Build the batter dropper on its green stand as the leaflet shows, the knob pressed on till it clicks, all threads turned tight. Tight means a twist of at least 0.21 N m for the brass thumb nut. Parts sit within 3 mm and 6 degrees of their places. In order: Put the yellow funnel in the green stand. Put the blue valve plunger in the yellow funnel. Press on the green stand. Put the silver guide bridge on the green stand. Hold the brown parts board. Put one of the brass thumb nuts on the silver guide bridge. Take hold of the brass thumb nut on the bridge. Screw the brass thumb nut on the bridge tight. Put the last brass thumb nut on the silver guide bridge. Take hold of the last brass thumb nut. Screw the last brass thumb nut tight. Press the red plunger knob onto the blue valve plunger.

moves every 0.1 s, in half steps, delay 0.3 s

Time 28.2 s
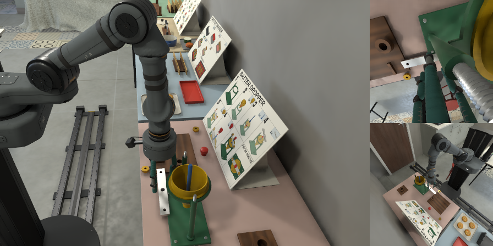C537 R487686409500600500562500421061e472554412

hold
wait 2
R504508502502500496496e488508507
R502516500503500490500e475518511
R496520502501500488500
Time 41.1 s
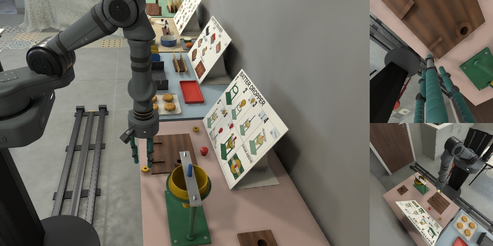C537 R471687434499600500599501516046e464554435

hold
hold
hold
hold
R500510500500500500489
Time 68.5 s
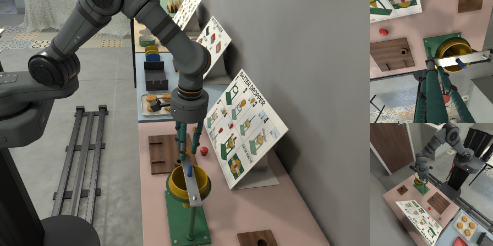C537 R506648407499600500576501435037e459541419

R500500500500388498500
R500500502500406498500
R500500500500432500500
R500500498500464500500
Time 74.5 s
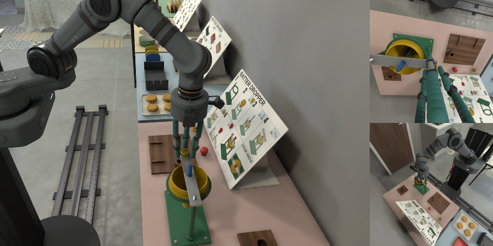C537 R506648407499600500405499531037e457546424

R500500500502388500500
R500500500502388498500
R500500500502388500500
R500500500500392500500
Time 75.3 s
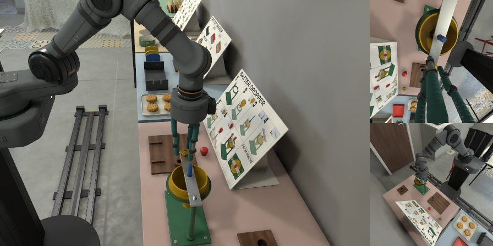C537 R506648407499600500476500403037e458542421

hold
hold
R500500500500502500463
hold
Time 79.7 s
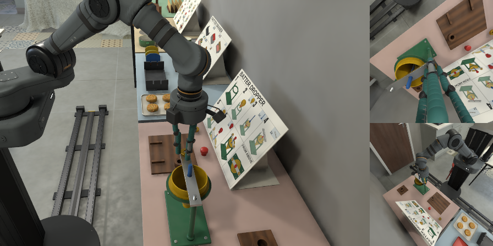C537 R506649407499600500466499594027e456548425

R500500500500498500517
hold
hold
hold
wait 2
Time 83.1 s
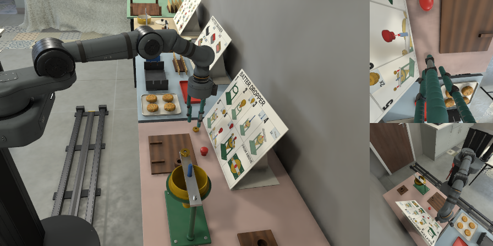C537 R520688498499600499436499423044e471591474

hold
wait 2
R502514500500500500494
R502528498
R502536498
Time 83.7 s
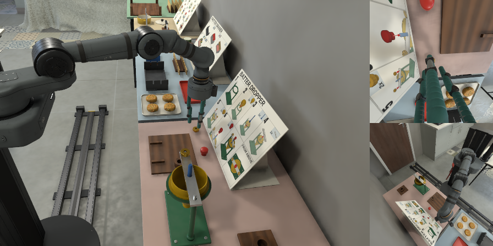C537 R520688498499600500436499423044e471591474

R502536500
R502530500
R502520500500502498500
R500510500
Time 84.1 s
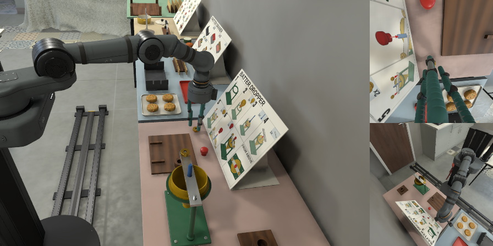C537 R520693498499600500436499423038e472598473

hold
hold
hold
R502500500500500500462
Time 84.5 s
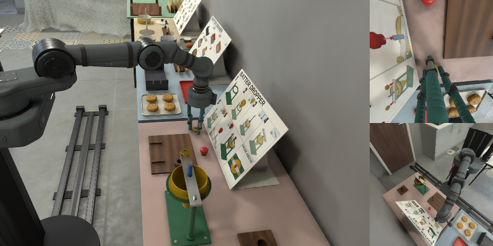C537 R520697498500600500435500424038e472600473

hold
hold
hold
hold
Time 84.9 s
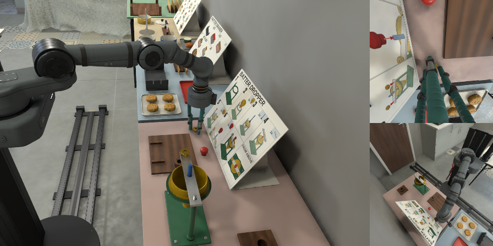C537 R520697498500600500435500424031e472601473

hold
hold
hold
hold
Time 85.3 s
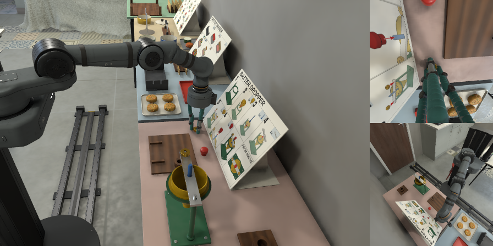C537 R520697498500600500435500424027e472601473

hold
R500486500
R498470498500498500500
R497446486500492500500
R496430470500484502500
R495420442500470502500
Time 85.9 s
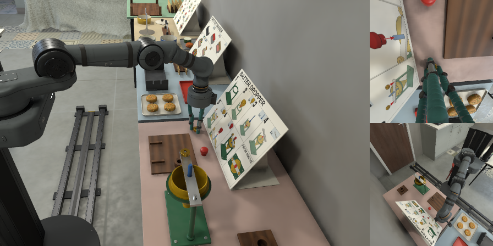C537 R521695498500600500435500424027e472597473

R495420416500458502500
R494426399500450502500
R492434393498448502500
R492440389498450502500
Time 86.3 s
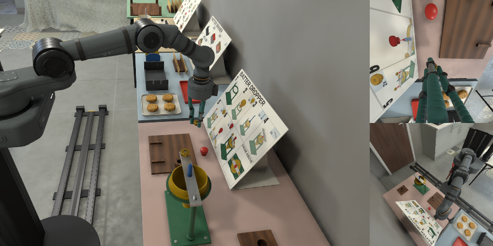C537 R520680489500600500449500414027e472575467

R493444385498450502500e490440431
R493446383500446502500
R492446387500440502500
R493448385498438502500
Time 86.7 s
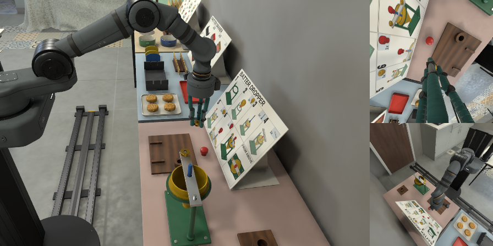C537 R519668470501600500479500402027e470561456

R495448386498436502500
R495448386498436502500
R495448386500436502500
R495448386500438502500
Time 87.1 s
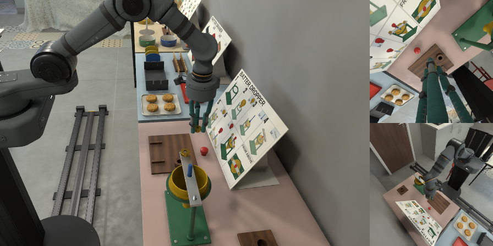C537 R517656445501600501522500402027e467550440

R494448387500438502500
R494448387500438500500
R494450387500438500500
R495452386500442500500
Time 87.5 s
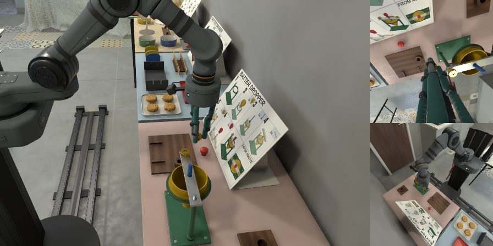C537 R516645421500600500564500423027e463543424

R495456384498442500500
R495466386500436500500
R494480387500432500500
R496506404500436500500
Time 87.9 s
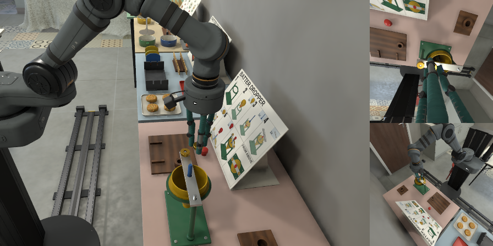C537 R515634396500600500591500459027e460540408

R498530424498446500500
R501546454498464500500
R501550476498482500500
R498542492
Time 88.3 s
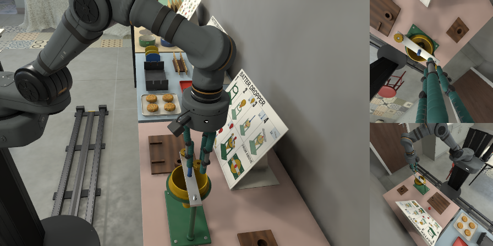C537 R513631371499600501600501510027e460543390

R498528498500498498500
R500512500
R500504500
hold
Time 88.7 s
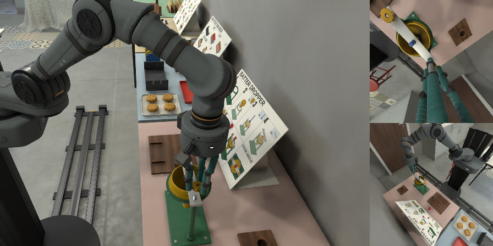C537 R513640366499600500598501522027e462546387

hold
hold
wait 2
R500500502
R498504502
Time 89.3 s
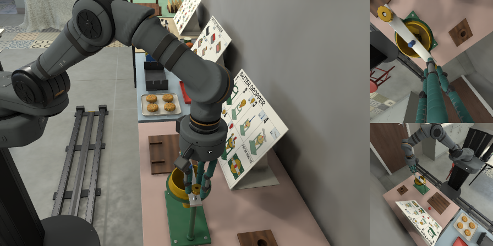C537 R513642366500600500597500523027e462546387

R498508502
R498510502
R498510500
R498510500
R500510500
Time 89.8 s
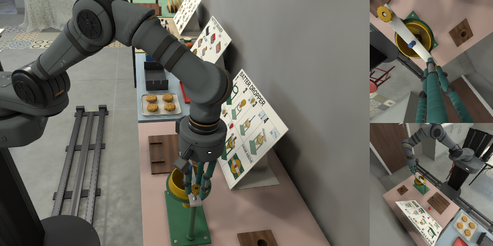C537 R513643366500600500597500523027e462546387

R500510500
R500510500
R500510500
R500510500
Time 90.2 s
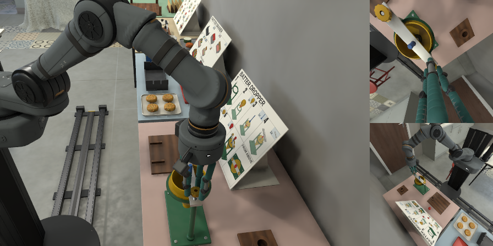C537 R513645367500600500597500523027e463547387

R500510500
R500508500
hold
hold
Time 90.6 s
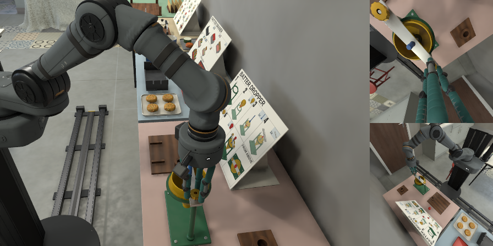C537 R512647366500600500597500523027e463547387

R500504502500524500500
R500504502500550500500
R502504502500576500500
R502504500500594500500
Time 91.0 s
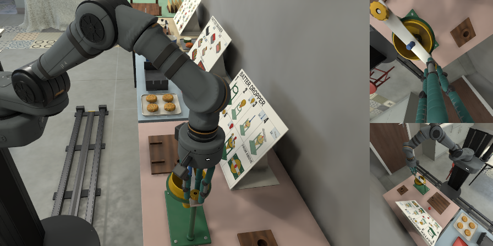C537 R512647366500600500598500521027e463547387

R502502500500602500500
R502502502500604500500
R502502502500606500500
R502502502500604500500
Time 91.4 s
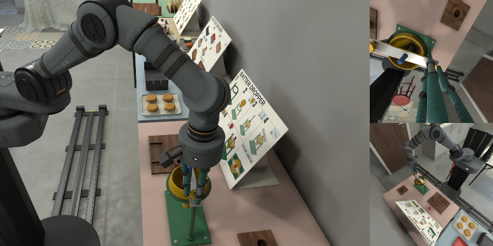C537 R512647366500600500589500454027e464548388

R502502500500604500500e503510514
R502502500500606500500
R502500500500606500500
R502500500500604500500
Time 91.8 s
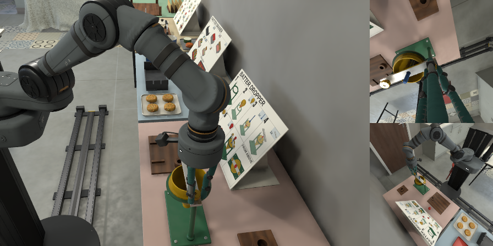C537 R512647366500600500532500405027e464549391

R502500500500604500500
R502500500500604500500
R502500500500604502500
R502500500500602502500
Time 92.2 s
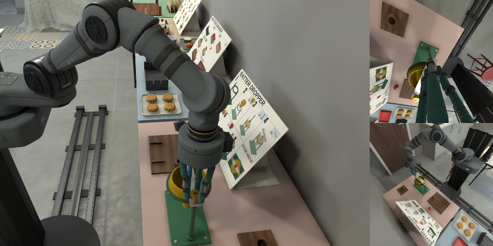C537 R512647366500600500456500410027e464550393

R502500500500602500500
R502500500500604500500
R502500500500604500500
R502500500500604500500
